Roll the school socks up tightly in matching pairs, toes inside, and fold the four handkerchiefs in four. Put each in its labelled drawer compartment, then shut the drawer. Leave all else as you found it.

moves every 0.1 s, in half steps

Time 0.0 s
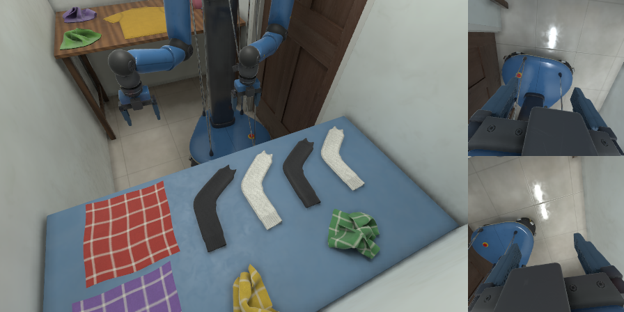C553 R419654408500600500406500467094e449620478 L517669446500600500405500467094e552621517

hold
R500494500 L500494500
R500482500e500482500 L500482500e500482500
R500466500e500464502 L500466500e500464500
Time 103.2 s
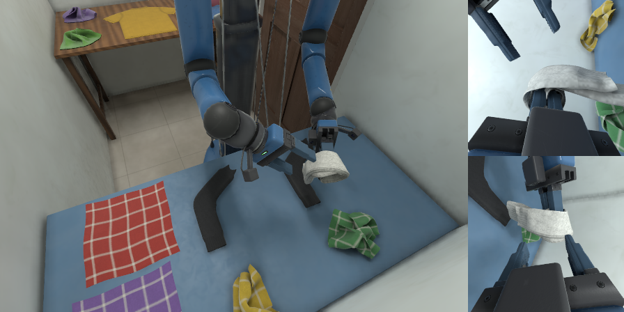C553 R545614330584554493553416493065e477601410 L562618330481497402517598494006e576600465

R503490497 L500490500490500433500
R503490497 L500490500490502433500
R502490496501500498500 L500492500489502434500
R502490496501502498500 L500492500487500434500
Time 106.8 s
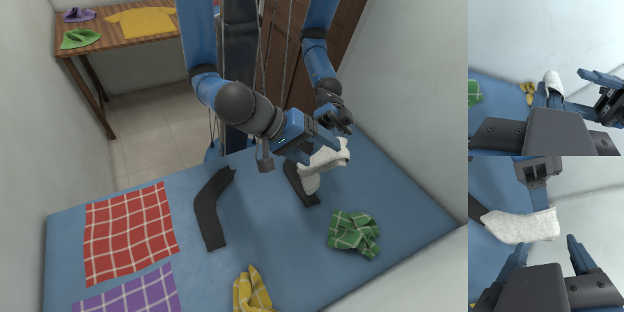C553 R552599326585552492551415487071e480600401 L563605329486506401421439507006e577600467

hold
hold
hold
hold
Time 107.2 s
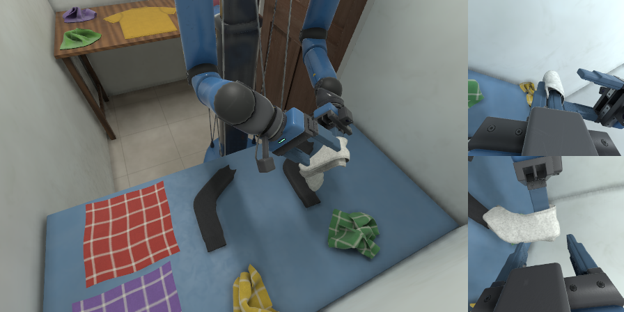C553 R552599326585552492551415487071e480600401 L563605329486506401421439507006e577600467

hold
hold
hold
hold
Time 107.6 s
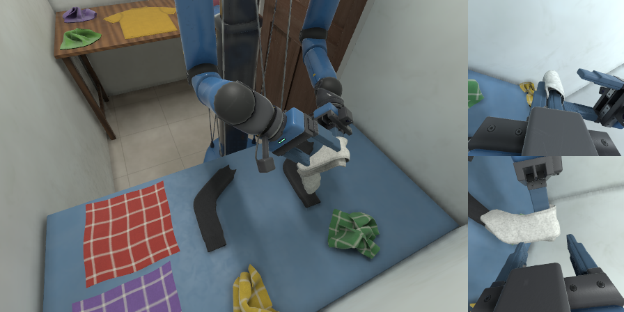C553 R552599326585552492551415487071e480600401 L563605329486506401421439507006e577600467

hold
hold
hold
hold
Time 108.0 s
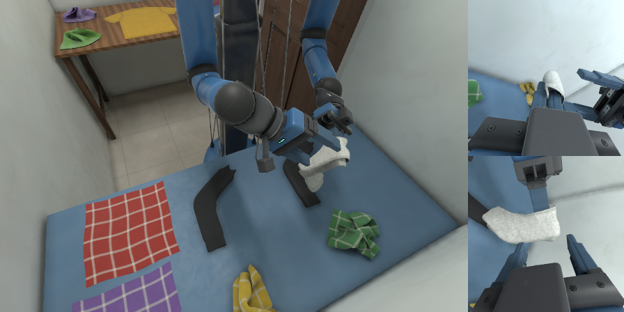C553 R552599326585552492551415487071e480600401 L563605329486506401421439507006e577600467

hold
hold
hold
hold
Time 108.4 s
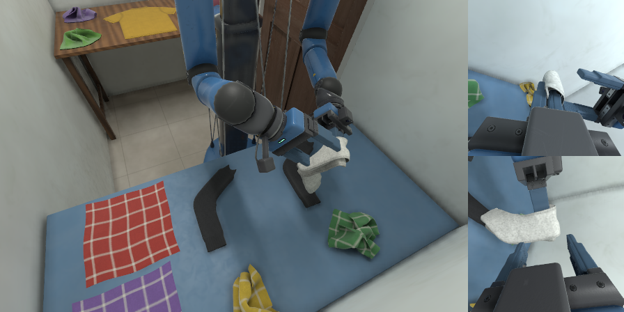C553 R552599326585552492551415487071e480600401 L563605329486506401421439507006e577600467

hold
hold
hold
hold
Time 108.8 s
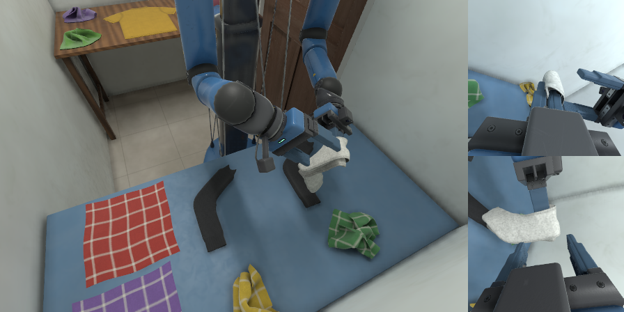C553 R552599326585552492551415487071e480600401 L563605329486506401421439507006e577600467

hold
hold
hold
hold
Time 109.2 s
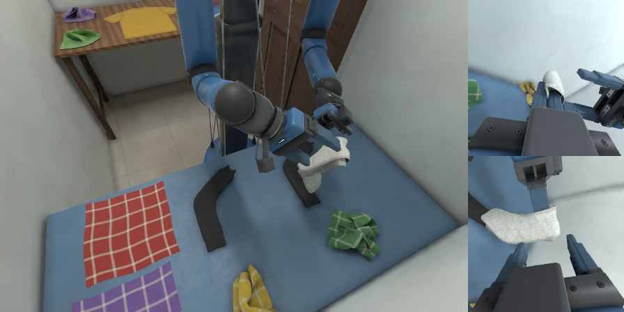C553 R552599326585552492551415487071e480600401 L563605329486506401421439507006e577600467

hold
hold
hold
hold
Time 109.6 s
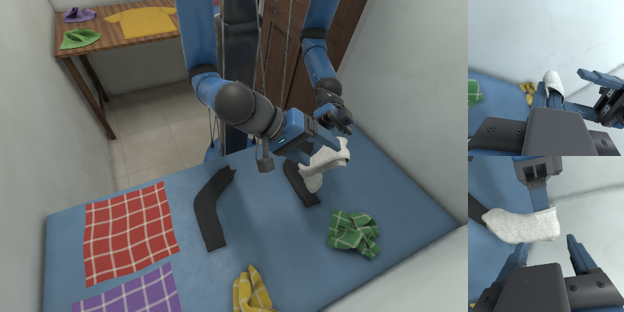C553 R552599326585552492551415487071e480600401 L563605329486506401421439507006e577600467

hold
hold
R506504501
R512508498500500500497
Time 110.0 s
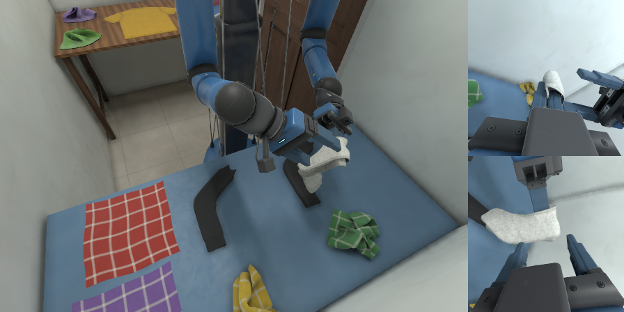C553 R552599327585552492551415487071e480600401 L563605329486506401421439507006e577600467

R518512499
R522516499
R527518498
R529520497
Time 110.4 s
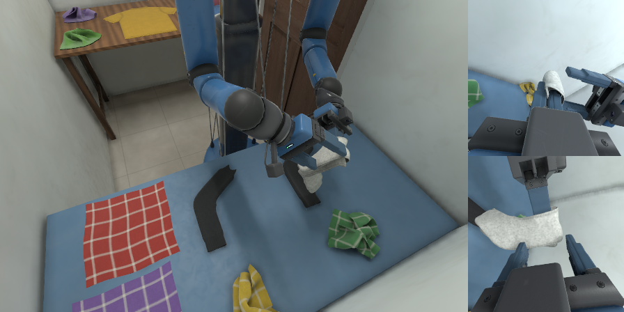C553 R556602326585553492551415487068e481600400 L563605329486506401421439507006e577600467

R529520497
R525516498
R518512499
R512508498500502500497
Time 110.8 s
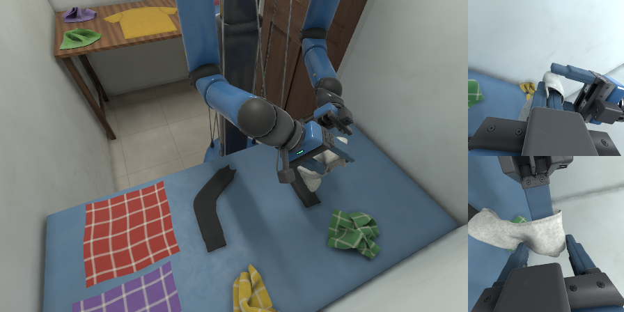C553 R563607325585553492551415487068e482600399 L563605329486506401421439507006e577600467

R506504501
hold
hold
hold
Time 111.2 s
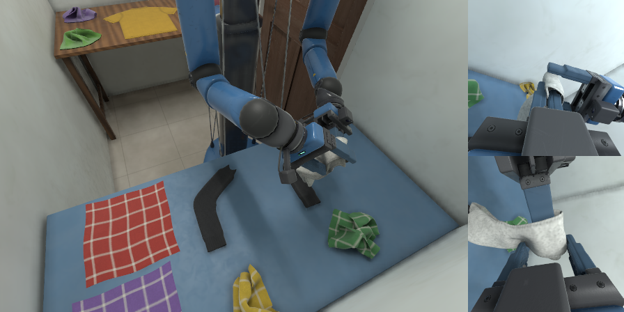C553 R564607325585553492551415487068e482600400 L563605329486506401421439507006e577600467

hold
hold
hold
hold
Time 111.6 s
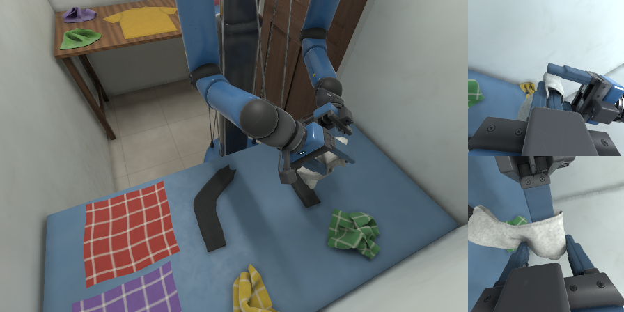C553 R563607325585553492551415487065e482600400 L563605329486506401421439507006e577600467

hold
hold
hold
hold
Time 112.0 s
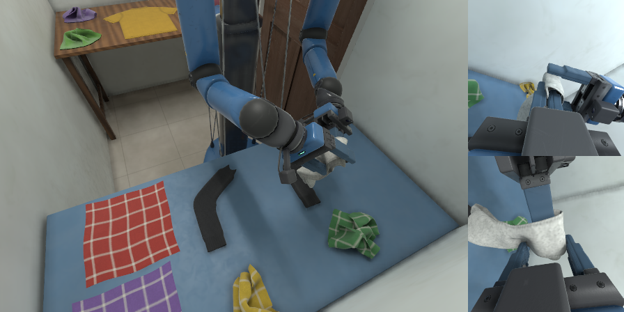C553 R563607325585553492551415487065e482600400 L563605329486506401421439507006e577600467

hold
hold
hold
hold
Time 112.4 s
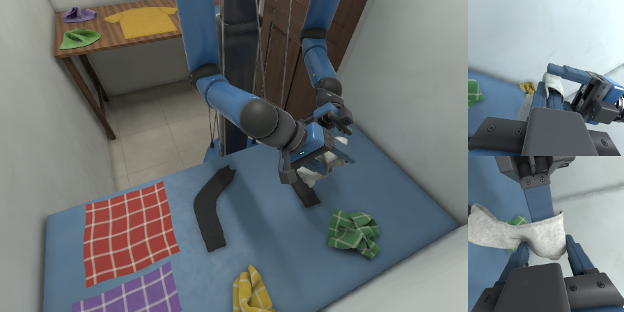C553 R563607325585553492551415487065e482600400 L563605329486506401421439507006e577600467

hold
hold
hold
hold
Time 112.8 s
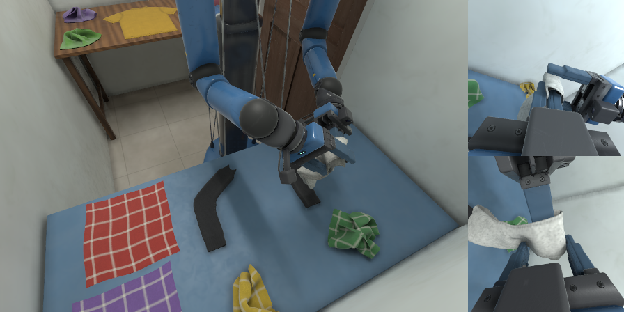C553 R563607325585553492551415487065e482600400 L563605329486506401421439507006e577600467

hold
hold
hold
hold
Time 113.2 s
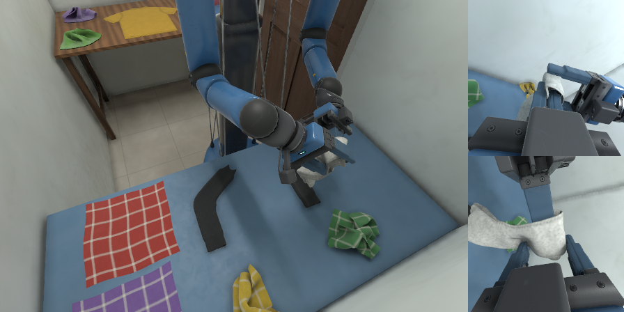C553 R563607325585553492551415487065e482600400 L563605329486506401421439507006e577600467

R500500500500500500497
hold
hold
R500498500
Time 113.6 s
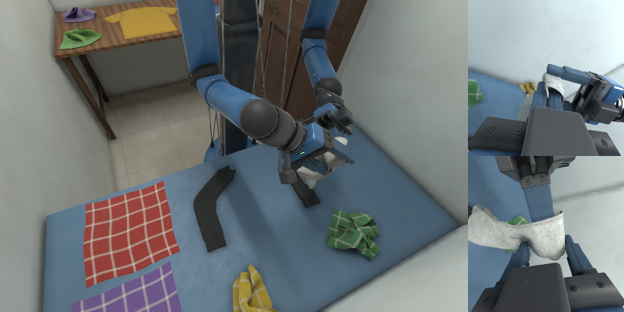C553 R563607325585553492551415487062e482600400 L563605329486506401421439507006e577600467

R500498500500500500497
hold
R500500500500500500497
hold
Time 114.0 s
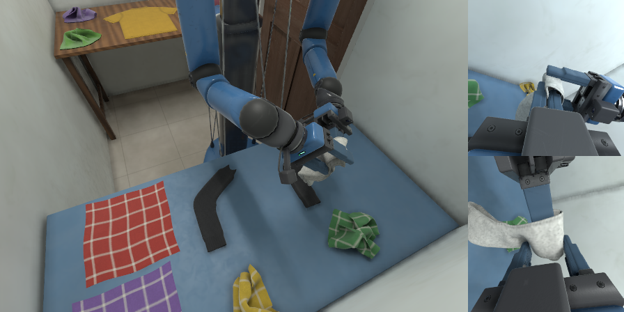C553 R564607325585553492551415487056e482600400 L563605329486506401421439507006e577600467

R500500500500500500497
hold
R500498500500500500497
hold
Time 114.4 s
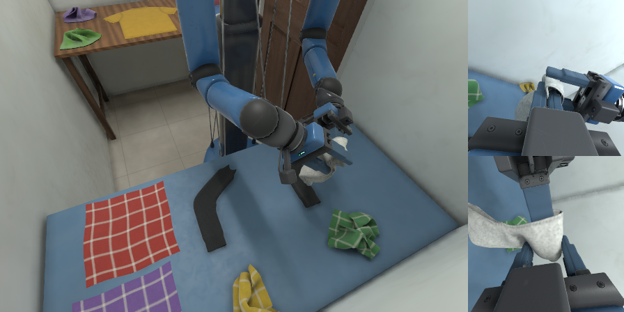C553 R564607325585553492551415487050e482600399 L563605329486506401421439507006e577600467

hold
R499500502498498499497
hold
R500500500500500500497
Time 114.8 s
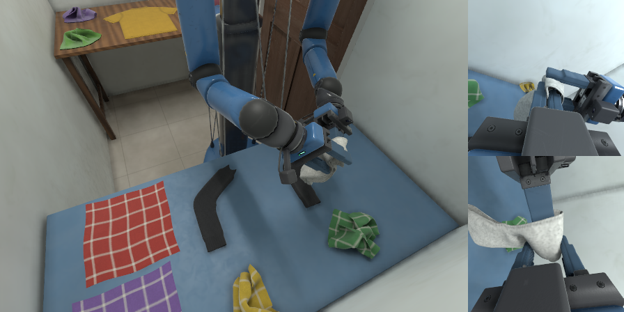C553 R563607325585552492551415488044e482600400 L563605329486506401421439507006e577600467

hold
R500500500500500500497
hold
R499500502499500502497
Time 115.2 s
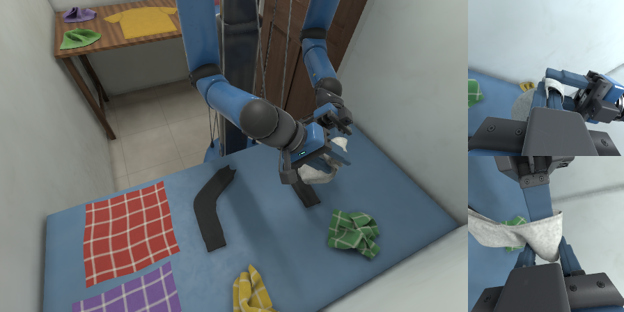C553 R564607325585552492551415488039e482600399 L563605329486507401421439507006e577600467

hold
R499502502502500501497
hold
R498502499500500500500
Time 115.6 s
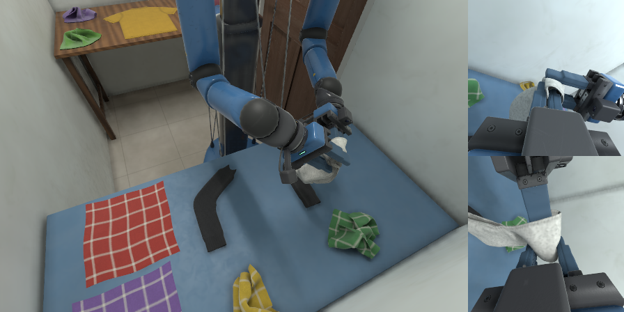C553 R564607325585553492551415487036e482600399 L563606330486507401421439507006e577600467

R498502499500500500497
R499502502
R499502502499500502497
hold
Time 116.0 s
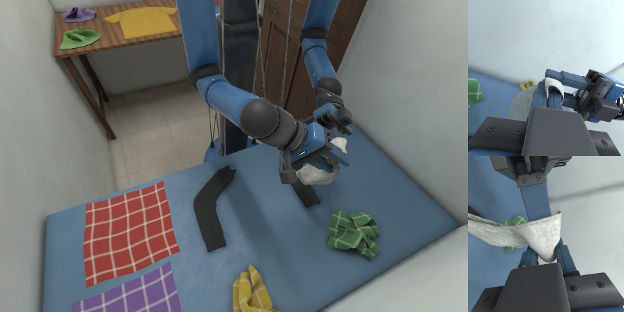C553 R564607325585553491551415487032e482600399 L563606330486507401421439507006e577600467

R498502504500498500497
hold
R499502502499500502497
hold
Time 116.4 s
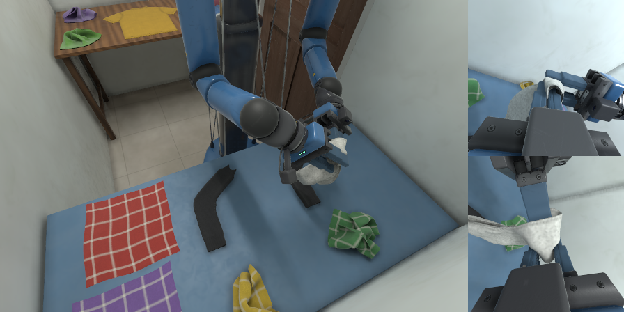C553 R564607325585553491551415487028e482600399 L563606330486507401421439507006e577600467

R498502504500498500497
hold
hold
hold
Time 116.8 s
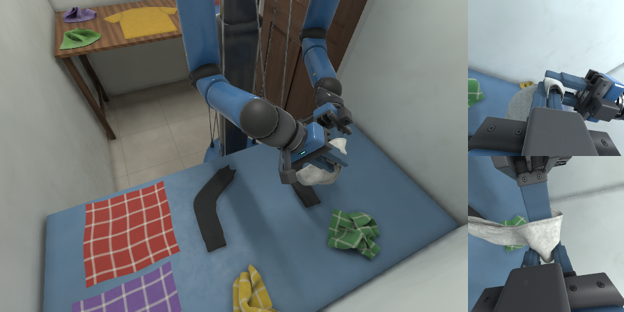C553 R564607325585552492551415488026e482600399 L563606330486507401421439507006e577600468

hold
R500500500500500500500 L500500500500500500500
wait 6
R499500502500500500497
hold
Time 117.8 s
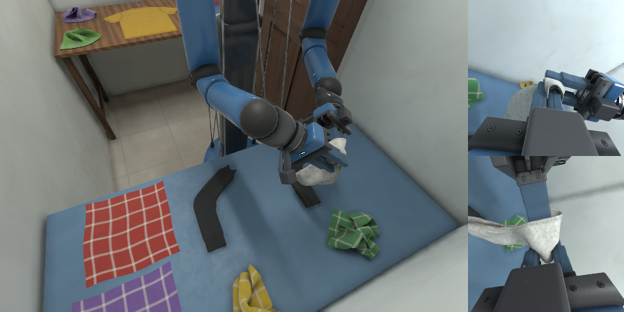C553 R564607325585552491551415487025e482600399 L563606330485507401421439507006e577600468

hold
hold
R499500502500500500497
hold
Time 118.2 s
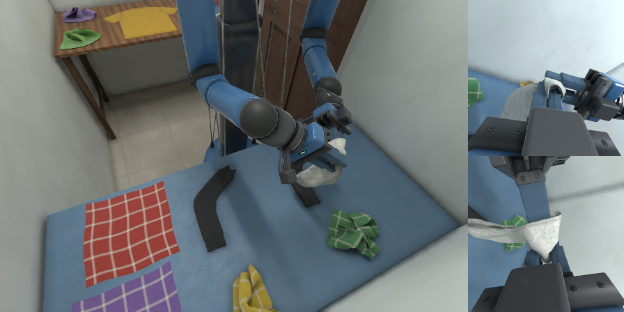C553 R564607325585552491551415487021e482600400 L563606330485507401421439507006e577600468

R499500502500498500497
hold
R499500502500500500497
hold
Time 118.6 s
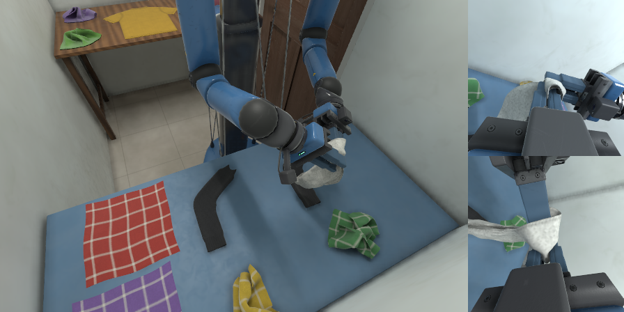C553 R564607325585552491550415487016e482600399 L563606330485507401421439507006e577600468

R501500503499500502497
hold
R499500502500498500497
hold
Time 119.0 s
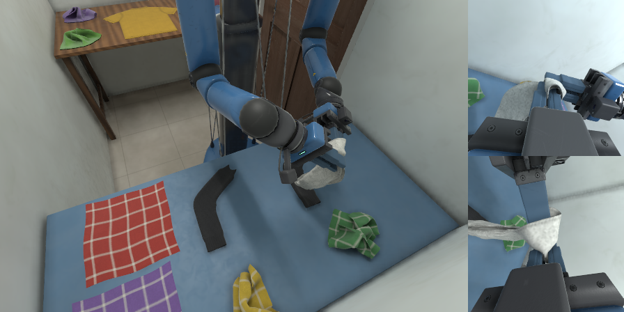C553 R564607325585552491551415488012e482600399 L563606330485507401421439507006e577600468

R499502502502500501497
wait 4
R499500502
hold
hold
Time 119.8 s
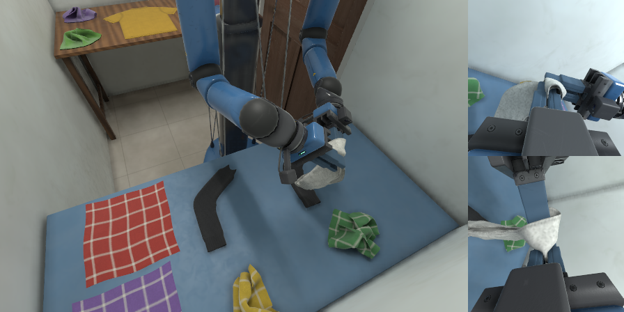C553 R564607325585552491551415487011e482600399 L563606330485507401421439507006e577600468

L501498498500500500510
L501498498500500500508
hold
hold
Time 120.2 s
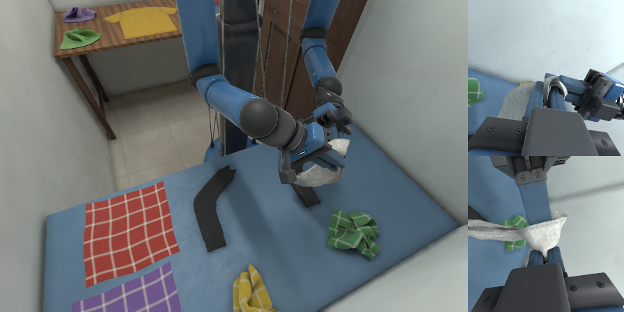C553 R563607325585552491551415487011e482600399 L563606330485507401421439507014e577600468

hold
hold
hold
hold
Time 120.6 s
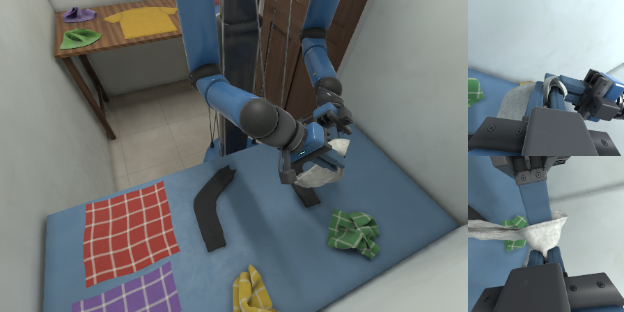C553 R563607325585552491551415487011e482600399 L563606330485507401421439507014e577600468

hold
hold
hold
hold
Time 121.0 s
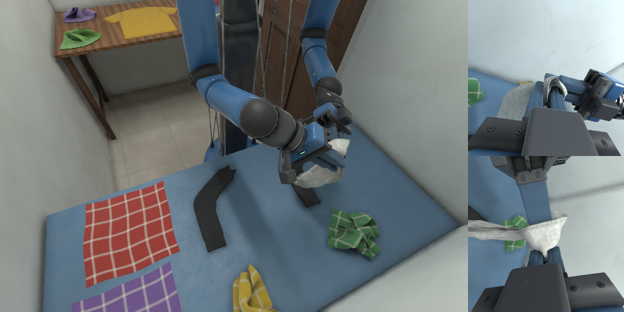C553 R563607325585552491551415487011e482600399 L563606330485507401421439507014e577600468

hold
hold
hold
hold
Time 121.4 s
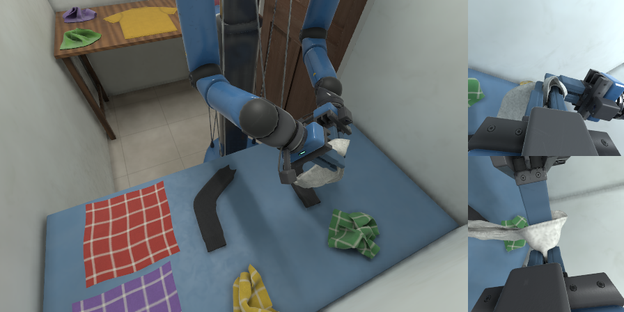C553 R563607325585552491551415487011e482600399 L563606330485507401421439507014e577600468

hold
hold
hold
hold
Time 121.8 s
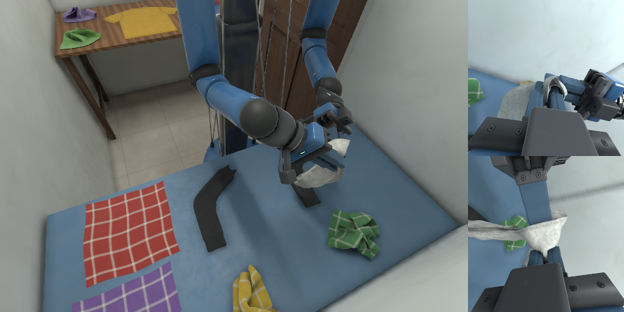C553 R563607325585552491551415487011e482600399 L563606330485507401421439507014e577600468

hold
hold
hold
hold
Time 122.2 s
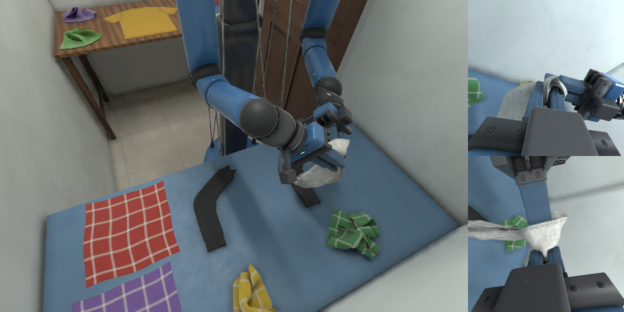C553 R563607325585552491551415487011e482600399 L563606330485507401421439507014e577600468

hold
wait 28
L500498500
hold
L499498502
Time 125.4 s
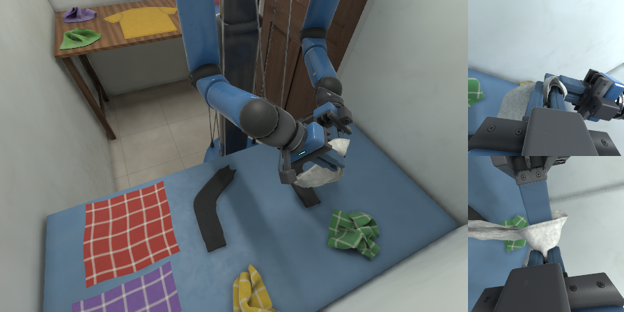C553 R563607325585552491551415487011e482600399 L563606330485507401421439507014e577600468

L500498504
L501498507
L502500512
L501500518
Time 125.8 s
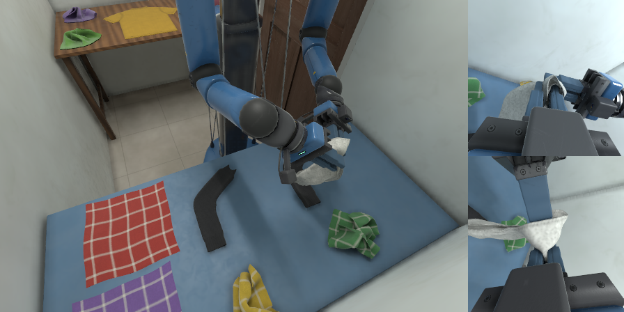C553 R563607325585552492551415487010e482600399 L563605332485507401421439507014e577599469

L502498520
L502496525
L503498529
L504498532
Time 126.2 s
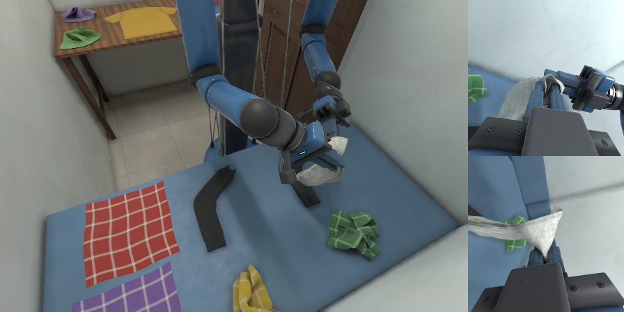C553 R564607325585552492551415487010e482600399 L564605337485507401421439507014e577598475

L505498535
L505496535
L504496532500498500500
L502498525
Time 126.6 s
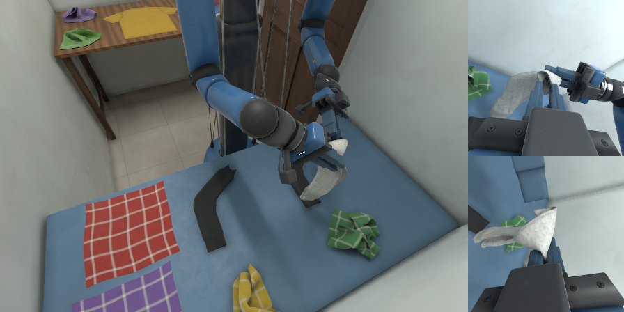C553 R564607325585552491551415487010e482600399 L565604345486507401421439506014e578596482

L499498517
L500500511
hold
hold
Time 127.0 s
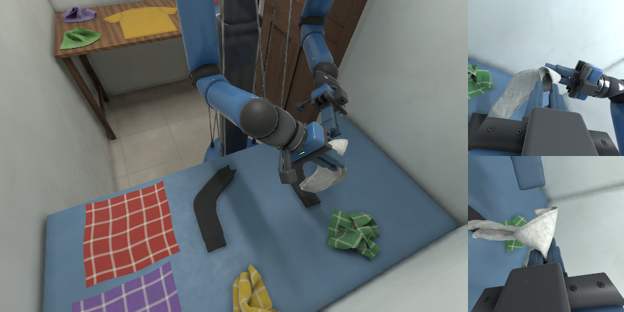C553 R564607325585552491551415487010e482600399 L565604347486507401421439506014e578595485

hold
hold
hold
hold
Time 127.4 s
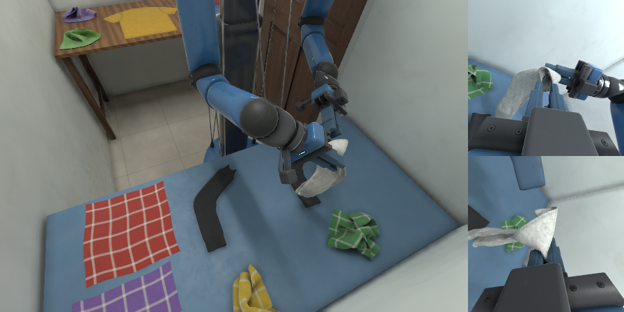C553 R564607325585552491551415487010e482600399 L565604347486507401421439506014e578595485

hold
hold
L500498500
L500496500498500504500
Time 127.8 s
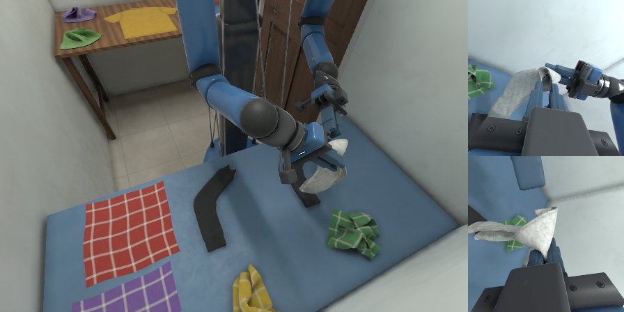C553 R564607325585552491551415487010e482600399 L565604347486507401421439506014e578595485

L501494498499498508500
L503492499498498514500
L504488500499496523500
L506486501497496532500
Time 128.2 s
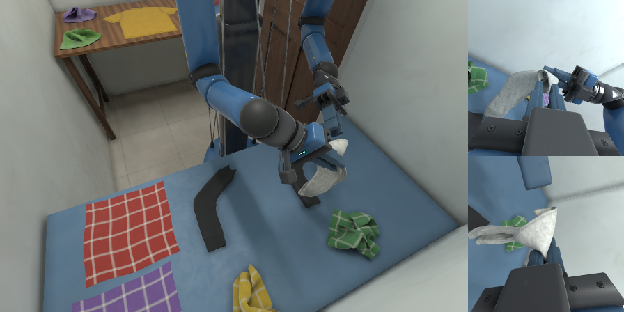C553 R564607325585552491551415487010e482600399 L566602347487505401429430506014e578595485

L508484501496496540500
L512480503496494546500
L514478502493494551500
L519476502493492558500
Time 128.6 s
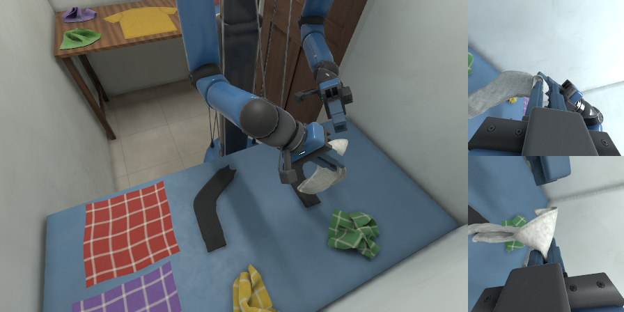C553 R564607325585552491551415487010e482600399 L568599347490499400452412506014e578595485

L523476503492492564500
L527478503492492570500
L533480505491492577500
L538480508489492582500
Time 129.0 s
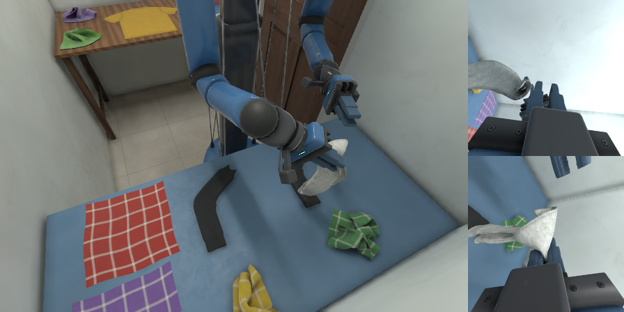C553 R564607325585552491551415487010e482600399 L573594348499491400502400509014e577595486

L542484509487490586500
L544488510486490590500
L547494511484490593500
L551502513483488597500
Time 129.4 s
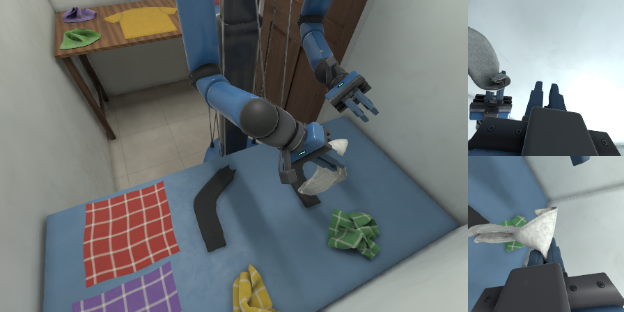C553 R564607325585552491551415487010e482600399 L584591350517487402570431521014e577594487

L555508515481486601500
L554516516480484602500
L552524520478482602500
L551532524476480603500
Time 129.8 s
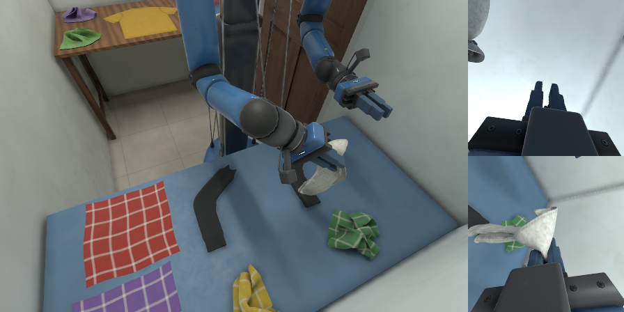C553 R564607325585552491551415487010e482600399 L596594353536494407593504536014e577594488

L550538526474476602500
L547544529475472600500
L543548531473468599500
L536550533472466597500
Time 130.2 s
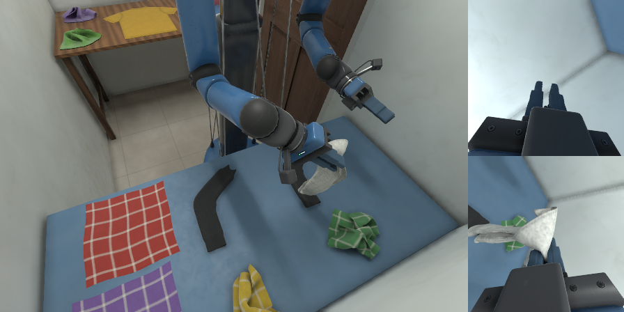C553 R564607325585552491551415487010e482600399 L607604360553512416552574543014e576593489

L529552534473462593500
L524554536475458589500
L518554538475456585500
L511552540476454581500
